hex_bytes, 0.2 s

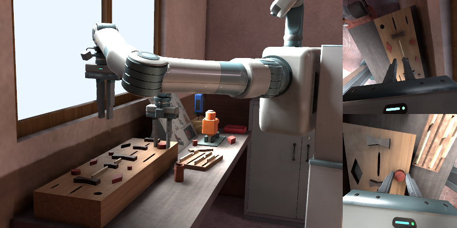R -30 427 1732, 0 100 0, 95 0 -30, 43. L -210 241 1366, 0 100 0, -90 0 44, 21. Base. Camera 528, 0 17 99, 100 -2 0

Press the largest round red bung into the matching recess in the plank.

80380373D800800800A90800800800800800800D6A800800800
